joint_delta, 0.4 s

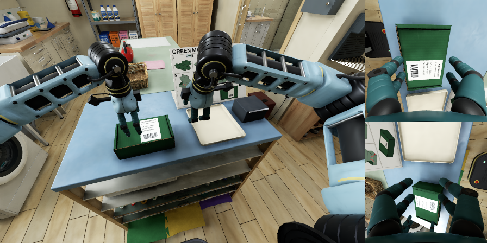R joints 102 49 -79 119 -97 95 69, 475 -150 1060, 41 0 -91, -91 0 -41, 50, tips 19 -33 132, 19 33 131, -19 33 131, -19 -33 131. L joints 97 23 -82 87 -92 97 64, 521 60 1018, 15 0 -99, 99 1 15, 87, tips 19 52 132, 19 -51 132, -19 -52 132, -19 52 132. Torso joints 651. Base. Camera 134 -22 1355, 69 -18 -70, -25 -97 0

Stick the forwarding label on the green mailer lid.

R498501501500499498506501t500500500i500500500m500500500r500500500 L525738536747462490502501t500499500i500500500m500500500r500500500 B500500500
